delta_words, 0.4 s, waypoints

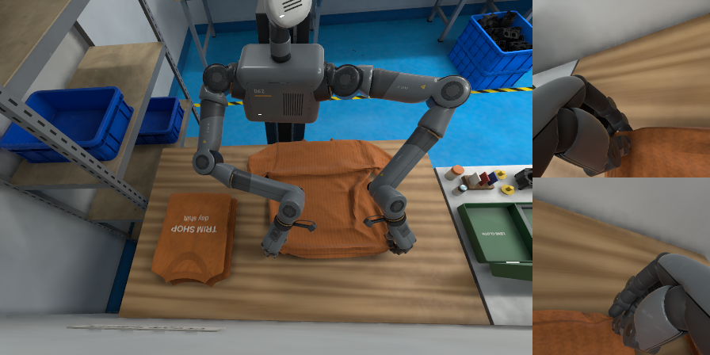R -33 908 194, -2 100 -1, -64 -2 -77, 0, tips 15 45 120, 24 57 124, 6 57 125, -13 51 121. L 378 910 203, 0 100 1, -61 -1 79, 0, tips 18 -47 119, 25 -60 125, 6 -58 124, -13 -53 121. Base. Camera 957, -7 87 48, 100 8 0

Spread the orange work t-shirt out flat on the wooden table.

R up 5 near 29 tipnear 1 ccw 1 tipleft 1t507530482i498476488m500487494r500500500 L right 2 up 5 near 34 tipnear 1 cw 1 tipright 1t504473484i498525489m500512495r500500500 B500500500
